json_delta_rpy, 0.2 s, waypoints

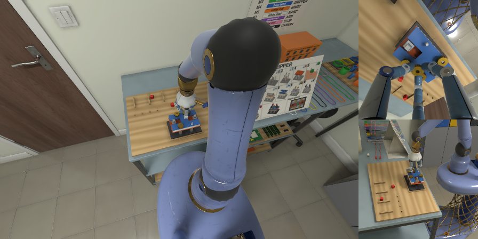R 408 -9 135, 2 0 -100, -27 96 0, 19, tips 0 -18 146, 14 8 146, -16 9 146. Base. Head -15 57. Camera 7 132 728, 52 -14 -84, -27 -96 0

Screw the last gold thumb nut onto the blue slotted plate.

{"arm": {"position": {"x": -33.5, "y": -15.7, "z": -0.2}, "rotation": {"roll": -0.3, "pitch": 0.6, "yaw": 10.0}, "grip": 0.03, "thumb": {"thumb_x": 0.0, "thumb_y": 13.2, "thumb_z": -6.5}, "index": {"index_x": -15.1, "index_y": -8.9, "index_z": -8.0}, "middle": {"middle_x": 16.3, "middle_y": -9.7, "middle_z": -9.4}}}
